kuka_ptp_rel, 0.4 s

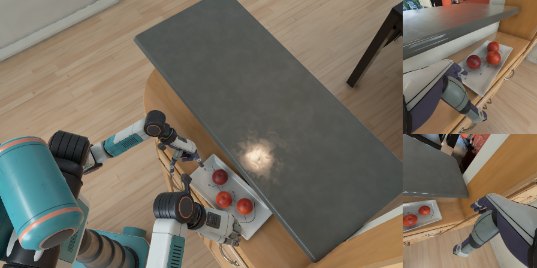R joints 109 16 -86 106 -108 94 -91, 473 68 354, 0 0 -100, 100 0 0, 93, tips 15 -10 122, 21 103 119, 4 105 123, -13 105 119, -28 101 98. L joints -16 12 39 131 51 -89 19, 329 325 69, 10 -55 -83, -93 -35 12, 65, tips 15 10 122, 16 -103 119, 6 -37 87, -9 -31 78, -20 -33 73. Torso joints 521. Camera 467 -145 1374, -8 42 -90, 99 16 -1

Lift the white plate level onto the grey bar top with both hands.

L: PTP_REL {A1 -3.46, A2 0.75, A3 -8.75, A4 0.23, A5 -11.90, A6 8.69, A7 8.56}
L: GRIP(65.0)
L: SET_little({little_x 0.7, little_y 0.1, little_z -1.1})
